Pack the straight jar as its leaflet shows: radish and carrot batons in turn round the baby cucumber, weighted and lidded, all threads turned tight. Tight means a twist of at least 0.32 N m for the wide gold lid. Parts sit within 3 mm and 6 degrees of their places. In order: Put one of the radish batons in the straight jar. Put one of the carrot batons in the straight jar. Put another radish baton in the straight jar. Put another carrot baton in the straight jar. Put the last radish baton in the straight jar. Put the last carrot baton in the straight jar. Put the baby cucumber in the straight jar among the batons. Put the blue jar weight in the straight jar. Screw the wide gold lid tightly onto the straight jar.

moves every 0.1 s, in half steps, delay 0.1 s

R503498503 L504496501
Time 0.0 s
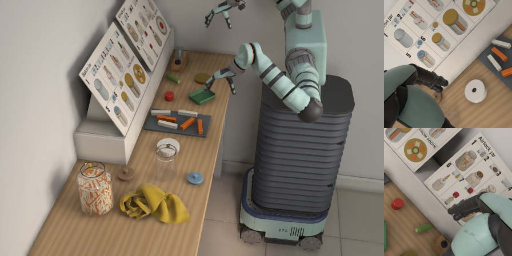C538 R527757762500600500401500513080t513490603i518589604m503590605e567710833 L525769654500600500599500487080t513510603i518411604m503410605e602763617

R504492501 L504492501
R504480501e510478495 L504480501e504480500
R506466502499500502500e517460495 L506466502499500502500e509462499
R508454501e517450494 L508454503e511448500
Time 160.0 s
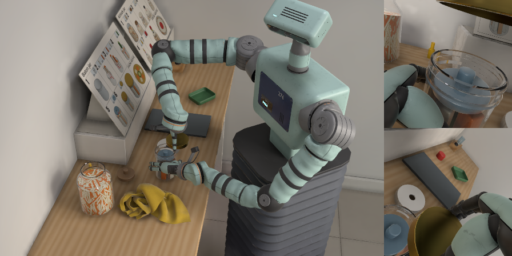C538 R485798616501600503516497599080t512490603i518588605m503586605e473730657 L474828618483550585598501519080t512514601i517407602m503406603e562795540

L503496499t500496502i500506503m500506502
Li500501501m500505501
Lt500496502m500504501
Lt501500500m500505500
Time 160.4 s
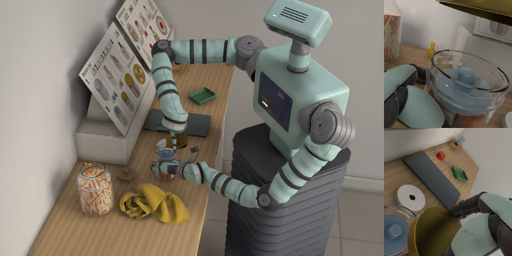C538 R485798616501600503516497599080t512490603i518588605m503586605e473730657 L474828617484550585598500519080t512512603i517410604m503413605e562795540

hold
Lm500504500
Lm500505500
Lt500498501
Lt500496502i500502501m500499500
Lt500482505i500511503m500504500
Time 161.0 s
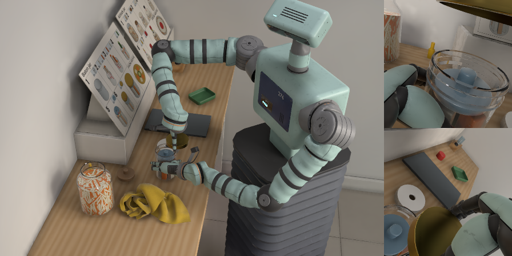C538 R485798616501600503516497599080t512490603i518588605m503586605e473730657 L474828617484550585598501519080t512514602i517410604m503418605e562795540

Lt501469505i500519505m500509500
Lt501462503i500524504m500514499
Lm500514499
hold
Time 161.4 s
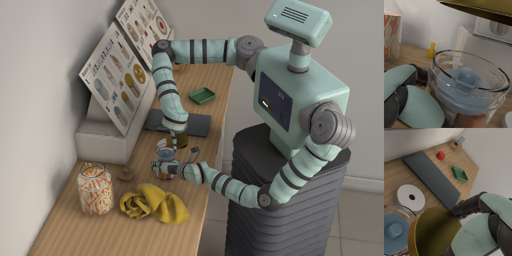C538 R485798616500600503516497599080t512490603i518588605m503586605e473730657 L474828617483550585598500519077t512507604i517414605m503420606e562795540

hold
Lt502466502
Rt501504501i499500500
hold
hold
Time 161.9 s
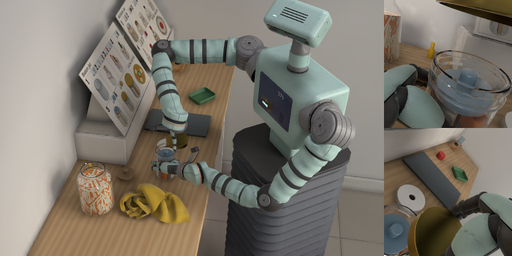C538 R485798616501600503516497599080t513491604i517589604m503586605e473730657 L474828618483550585598501519077t513507604i518414605m503421606e562795540

hold
R493504502501500498500
R482512504501500496500
R470518506502500494500
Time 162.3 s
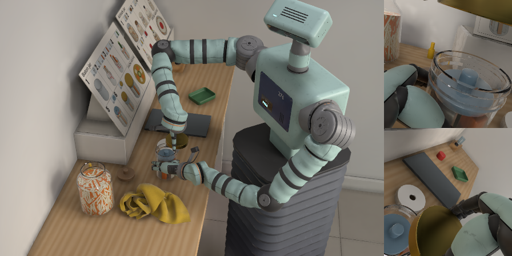C538 R484799616502600503516497599080t513491604i517589604m503587605e473731658 L474828618483550585598501519077t513507604i518414605m504421606e562795540

R463524508502498494500t499502501i501498501e500510504
R466526506500498496500e501512498
R475524506501500496500e502520501
R486522503501500498500e502522501
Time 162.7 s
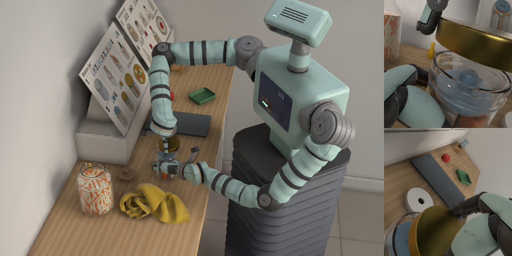C538 R476805617507600504516495599080t513491604i518589604m503587605e474735658 L474828618483550585598500519077t513507604i518415605m504421606e562795540

R496520500e502520501
R500518500
R503516499
R504512500
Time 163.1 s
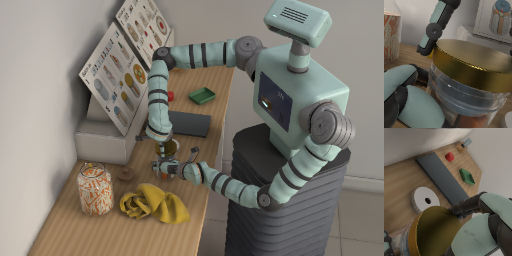C538 R474810618507600504516495599080t513491604i518589604m503587605e474739658 L474828618483550585598500519077t513507604i518415605m504421606e562795540

R503508499
hold
hold
Rt501503501i500499500
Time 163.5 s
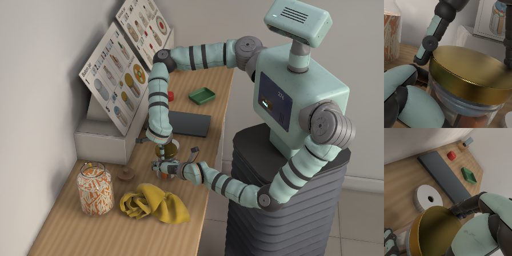C538 R474812618507600504516495599080t512490603i518589604m503587605e474740658 L474828618483550585598500519076t513507604i518415605m504421606e562795540

hold
R502500501500504500500t501505502i500498501
R502500501500522500500t501513503i499494502m500497500
R502502501500544500500t501522504i499489503m500493501 Lt502467502i499520503m500511500
R504502501500570500500t502526504i499487503m500492500
